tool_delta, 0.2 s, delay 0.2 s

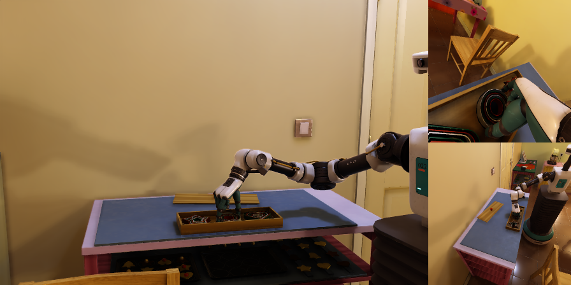R 53 494 1404, 0 100 -1, -75 0 -66, 58, tips 15 -4 125, 15 96 126, 6 44 67, -10 41 60, -22 40 54. Base. Camera 532, 0 16 99, 100 0 0

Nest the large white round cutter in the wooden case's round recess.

R500500503500500500485t500505501i500495501m500500500r500500500l500500500 B500500500
